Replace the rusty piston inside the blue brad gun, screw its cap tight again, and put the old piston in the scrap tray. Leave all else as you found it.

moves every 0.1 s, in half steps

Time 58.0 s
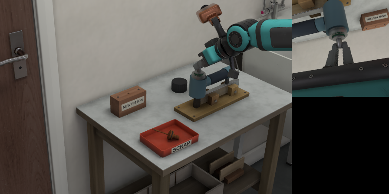C529 R543672605451569553426500433012

R499522498
R499516498
hold
hold
hold
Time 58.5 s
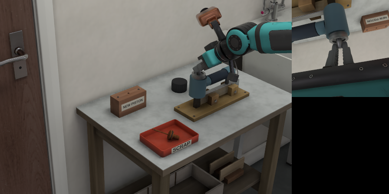C529 R543674605451569553426500433012

R500502500
hold
R500500500
hold
hold
R499500498500500500522
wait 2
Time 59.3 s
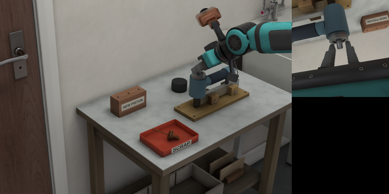C529 R543674605451569553426500432034

hold
R502486499
R502472499501498497500
R499452509502490489500
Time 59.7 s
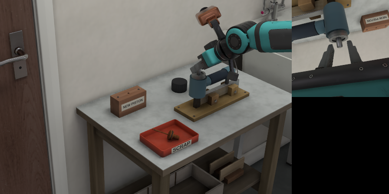C529 R543674605451569553426500432034

R495438521504480475500
R486442543505462456540
R481460564507442438540
R477482581505424426540
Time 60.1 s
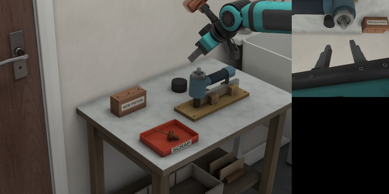C529 R541663611459578546444518419057

R475498588500412423526
R476506586495406429500
R477512583492406437500
R479524576486408445500
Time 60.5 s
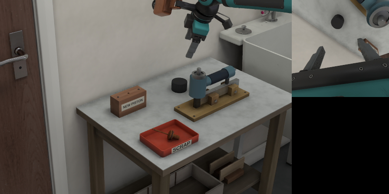C529 R536664627477594527506529405083

R479544572482410451500
R484570561479416461500
R488596547478428470500
R492614531482446479500
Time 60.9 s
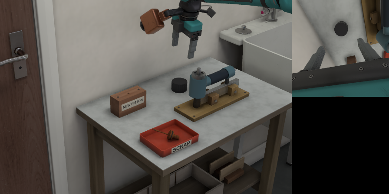C529 R533673637492599510555513417083

R497624514486464486500
R500612504491478493500
R502586499494488496500
R501552497
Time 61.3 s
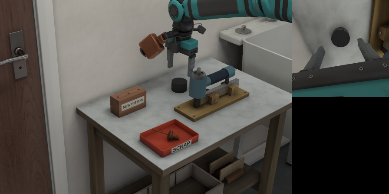C529 R532696640500600500573500432083

hold
R501506497
hold
hold
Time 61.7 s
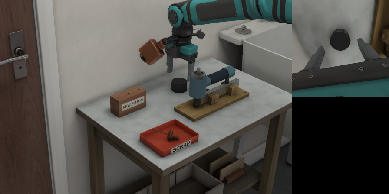C529 R532699640500600500573500432083

hold
R502506499
R502516499
R502534499
R502546499
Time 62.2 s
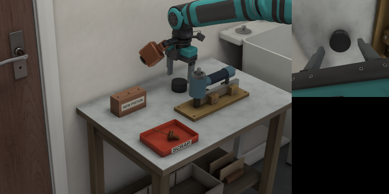C529 R532701640500600500573500432083

R502550499
R502544499
R500530500
R500516500500500500460
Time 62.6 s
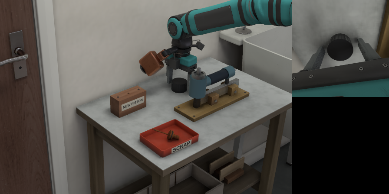C529 R532710640500600500573500432083

R502506499500500500460
R501500497500500500460
R501498497501500502460
R501496497501500502490
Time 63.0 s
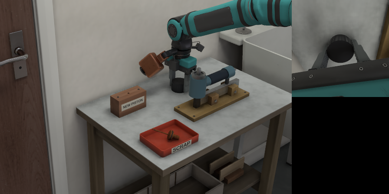C529 R532711640500600500573500432055

R502482499500500500490
R502462499500500500490
R500426500
R502396499
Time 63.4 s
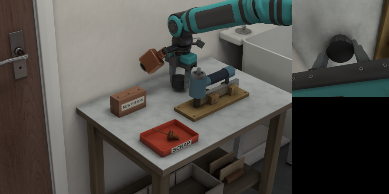C529 R532706640500600500573500432055

R501374497500498500500
R502366495500496500500
R505366485500488500500
R509372473500476500500
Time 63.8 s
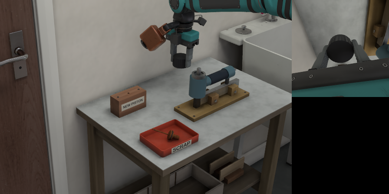C529 R532686640500600500574500433055

R518388451500454500500
R523410430500432500500
R529438411500416500500
R532464401499406498500
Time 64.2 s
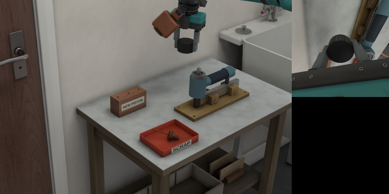C529 R536667629499600500594501465055

R535484398499402498500
R535496398499402498500
R531504405500410500500
R527512418500422500500
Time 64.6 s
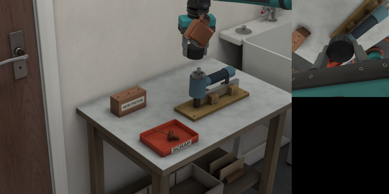C529 R542665611500600500597500524055

R519516442500444500500
R512516464497466499500
R506510483497484499500
R504504492
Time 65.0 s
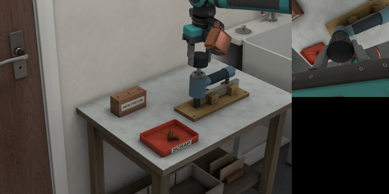C529 R544668603500600500587500549055

hold
hold
hold
R502504499
R502514499
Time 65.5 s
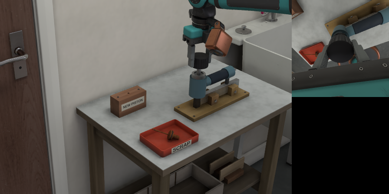C529 R545669603500600500587500550055

R502528499
R500534500
R499534498
R501528497
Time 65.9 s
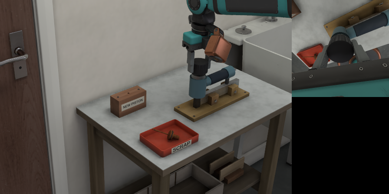C529 R545675603500600499587500549055

R501518497
R502510499501504502500
R502504499500526500500
R502502499501552502500
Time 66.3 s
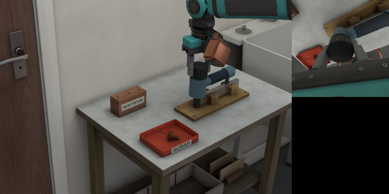C529 R545677603500600500589500546055

R502502499500588500500
R502502499500614500500
R502502499500630500500
R502502499500634500500
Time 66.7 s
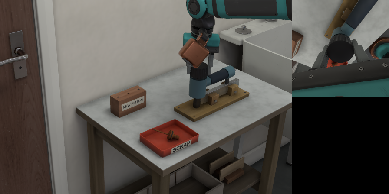C529 R545677603500600500599500485055

R502502499500634500500
R502502499500634500500
R502502499500636500500
R502502499500636500500
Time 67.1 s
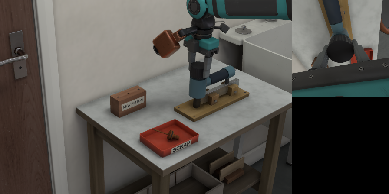C529 R545677603500600500556500417055

R502502499500636500500
R502502499500636500500
R502502499500636500500
R502502499500636500500
